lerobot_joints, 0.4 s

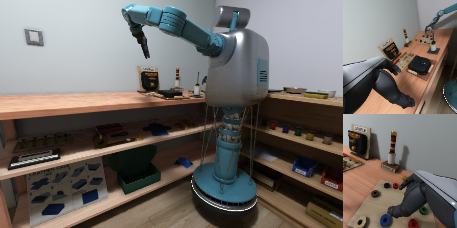R joints 25 82 -25 108 93 -39 25, 490 -353 923, 0 50 -87, 100 -1 -1, 38, tips 16 10 124, 15 83 126, 6 44 75. L joints 73 101 -47 97 133 -84 -27, 356 450 1102, -19 -28 -94, -82 58 0, 81, tips 15 1 124, 21 -95 126, 5 -95 125. Torso joints 265. Base. Camera -459 1005 996, 70 -67 -24, -68 -73 5
{"right_j1.pos": 25.4, "right_j2.pos": 82.1, "right_j3.pos": -25.1, "right_j4.pos": 108.1, "right_j5.pos": 93.4, "right_j6.pos": -39.5, "right_j7.pos": 25.4, "right_grip.pos": 39, "right_thumb_x.pos": 15.7, "right_thumb_y.pos": 10.4, "right_thumb_z.pos": 124.4, "right_index_x.pos": 15.1, "right_index_y.pos": 83.1, "right_index_z.pos": 125.6, "right_middle_x.pos": 5.9, "right_middle_y.pos": 43.6, "right_middle_z.pos": 74.5, "left_j1.pos": 73.3, "left_j2.pos": 101.5, "left_j3.pos": -47.3, "left_j4.pos": 97.0, "left_j5.pos": 132.8, "left_j6.pos": -84.3, "left_j7.pos": -26.5, "left_grip.pos": 84, "left_thumb_x.pos": 15.1, "left_thumb_y.pos": 1.1, "left_thumb_z.pos": 124.4, "left_index_x.pos": 20.9, "left_index_y.pos": -94.8, "left_index_z.pos": 125.6, "left_middle_x.pos": 4.5, "left_middle_y.pos": -94.6, "left_middle_z.pos": 124.9, "t1.pos": 265.5, "forward.pos": 0.0, "left.pos": 0.0, "turn_left.pos": 0.0}

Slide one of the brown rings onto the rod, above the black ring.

{"right_j1.pos": 24.9, "right_j2.pos": 78.9, "right_j3.pos": -29.2, "right_j4.pos": 96.0, "right_j5.pos": 96.9, "right_j6.pos": -34.5, "right_j7.pos": 17.1, "right_grip.pos": 40, "right_thumb_x.pos": 15.6, "right_thumb_y.pos": 10.6, "right_thumb_z.pos": 124.4, "right_index_x.pos": 15.1, "right_index_y.pos": 83.3, "right_index_z.pos": 125.6, "right_middle_x.pos": 5.9, "right_middle_y.pos": 43.6, "right_middle_z.pos": 74.7, "left_j1.pos": 73.2, "left_j2.pos": 101.5, "left_j3.pos": -47.4, "left_j4.pos": 97.0, "left_j5.pos": 132.8, "left_j6.pos": -84.2, "left_j7.pos": -26.6, "left_grip.pos": 84, "left_thumb_x.pos": 15.1, "left_thumb_y.pos": 1.0, "left_thumb_z.pos": 124.4, "left_index_x.pos": 20.8, "left_index_y.pos": -95.6, "left_index_z.pos": 125.5, "left_middle_x.pos": 4.6, "left_middle_y.pos": -94.6, "left_middle_z.pos": 124.9, "t1.pos": 266.1, "forward.pos": -0.1, "left.pos": 0.0, "turn_left.pos": 0.0}
